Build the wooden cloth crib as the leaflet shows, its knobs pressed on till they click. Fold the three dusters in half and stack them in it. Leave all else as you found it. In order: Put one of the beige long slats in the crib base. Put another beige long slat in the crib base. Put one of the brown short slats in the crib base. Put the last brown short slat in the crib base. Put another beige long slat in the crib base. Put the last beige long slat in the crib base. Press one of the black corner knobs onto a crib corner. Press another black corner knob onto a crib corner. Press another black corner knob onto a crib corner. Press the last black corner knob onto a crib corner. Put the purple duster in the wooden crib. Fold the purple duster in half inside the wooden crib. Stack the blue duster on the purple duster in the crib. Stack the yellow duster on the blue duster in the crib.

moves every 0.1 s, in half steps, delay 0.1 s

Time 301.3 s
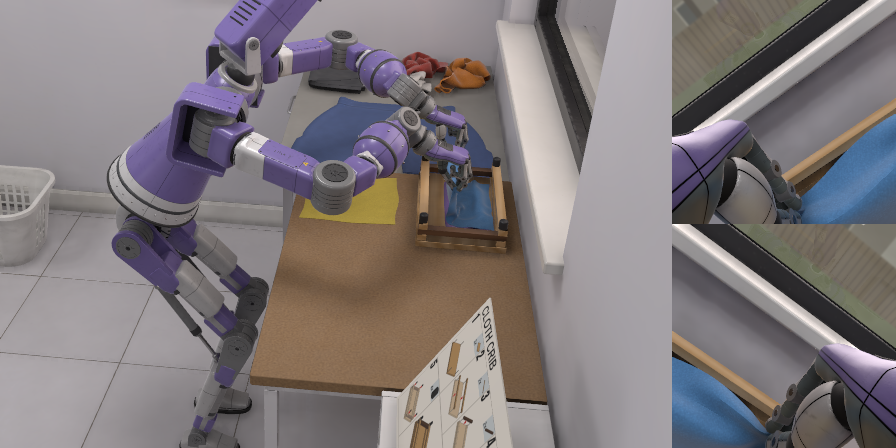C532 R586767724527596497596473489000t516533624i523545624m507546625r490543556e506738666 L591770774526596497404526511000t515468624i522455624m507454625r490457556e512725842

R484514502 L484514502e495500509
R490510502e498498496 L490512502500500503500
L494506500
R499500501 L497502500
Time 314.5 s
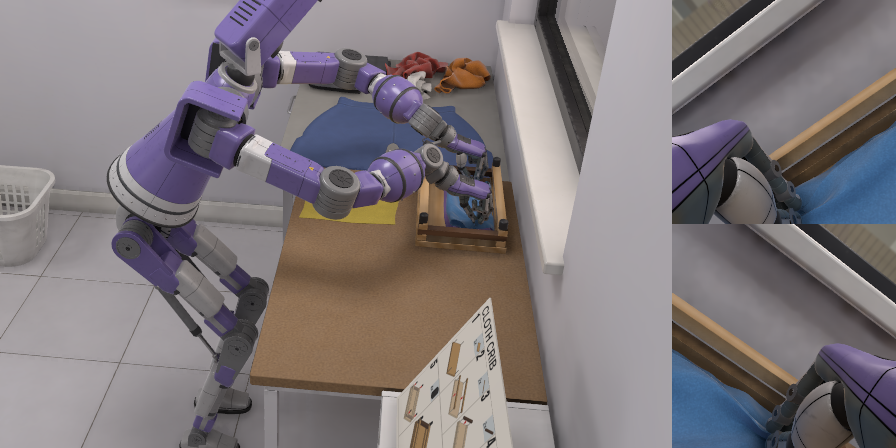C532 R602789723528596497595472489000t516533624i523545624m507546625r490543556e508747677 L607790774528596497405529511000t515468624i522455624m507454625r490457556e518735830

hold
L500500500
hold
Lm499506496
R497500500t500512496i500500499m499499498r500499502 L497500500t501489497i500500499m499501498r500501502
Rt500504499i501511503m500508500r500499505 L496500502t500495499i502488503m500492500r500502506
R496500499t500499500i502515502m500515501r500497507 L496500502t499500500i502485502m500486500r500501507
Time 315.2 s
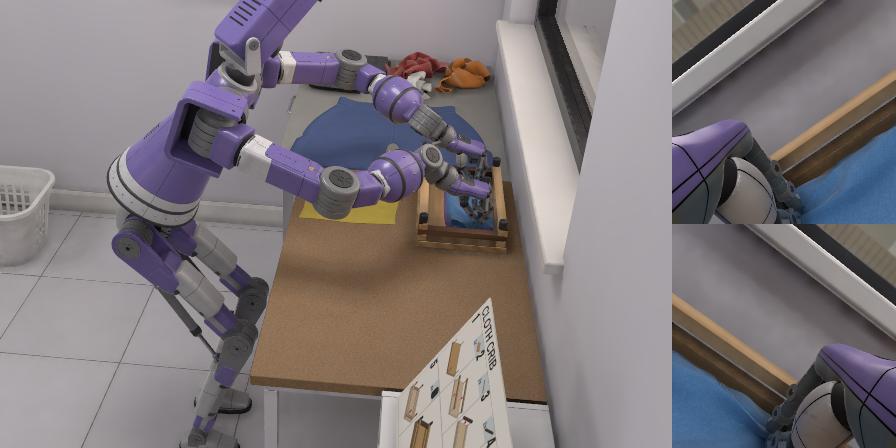C532 R602789723529596496595471489000t516534624i523546624m507547625r490543556e508747677 L607789774529596497405529511000t515468624i522455624m507453625r490457556e518735831

R494500500t500498500i501516501m500515501r500498507 L496502502t500501500i502482501m499486500r500500507
Ri500512499r500499506 Li500488499r500501505
R499498501i500505499m500503500 L499498499i500494499
R500492500r500500502 L499490499i500499500m500499500r500501502
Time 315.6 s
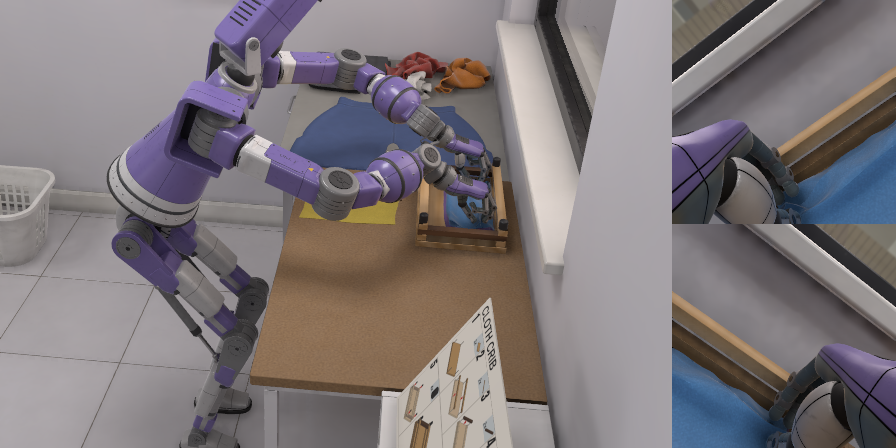C532 R601789723529596496595471489014t515533624i524561625m507562625r490540564e508747676 L607790774529596497405529511014t515468624i524439625m506439625r490459564e517735831

R499482501 L497480500
R496470502e501484493 L496472502
R493462502t500497500i500502500m500502500e501480490 L493464502t500503500i500498500m500498500
R489458500e500480486 L489458500
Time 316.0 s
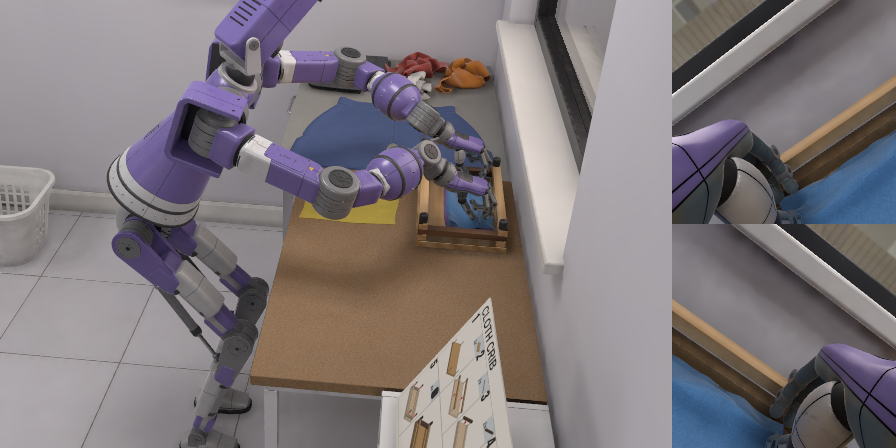C532 R601786723529596496595471489015t515532624i524562625m507562625r490540566e508746676 L606786774529596497405529511015t515468624i524438625m506437625r490460566e517734832

R483456500t500497500i500503500m500503500e500478483 L483454500t500503500i500497500m500497500
R479454502t500496500i500504500m500504500 L479456502t500504500i500496500m500496500
R477460503 L477460503t500503500e493474516
R484476502 L486476503
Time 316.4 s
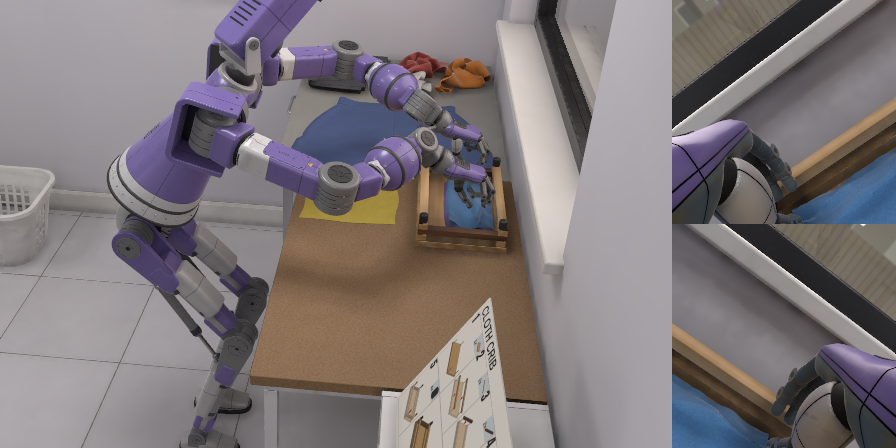C532 R598777724529596496595471489021t515529624i524565625m507565625r490540566e508742673 L603777774529596497405530511022t515472624i524435625m506434625r490460566e516729835

L494492500
R500500500500500500500
hold
R499500501t500497500i500503500m500503500 Lt500503500i500497500m500497500
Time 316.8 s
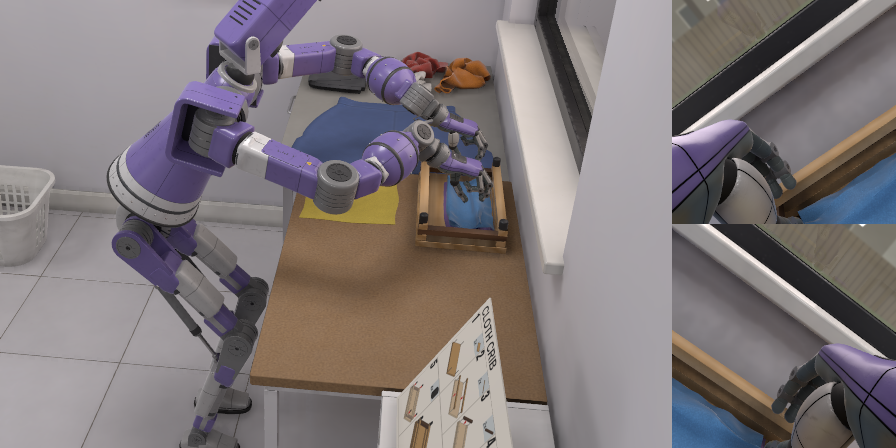C532 R596774724529596496595471489026t515527624i524567625m507567625r490540566e508740671 L601774774529596497405529511026t515474624i524433625m506432625r490460566e515727837

R499506501500500503500t500491500i500508500m500509500 L500504500500500503500t500509500i500492500m500492500
R499512501502500507500t500490500i500510500m500510500 L500510500500500506500t500512500i500488500m500488500
R499518501502500510500 L500518500502500510500t500510500
R497522503502500513500 L500522500502500513500
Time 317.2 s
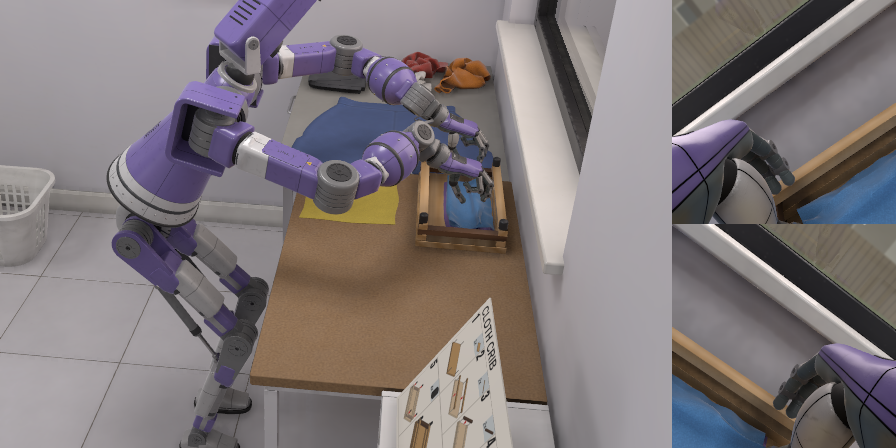C532 R596775724527596497596473489039t515520624i524574625m507574625r490540566e508741672 L601775774527596497404528511040t515481624i524426625m506425625r490460566e515727836

R497524503503500514500 L499524499502500516500
R497524503503502514500 L500524500502500516500
R497526503502502516500 L500526500502500516500
R497528503500502514500 L500528500500500514500
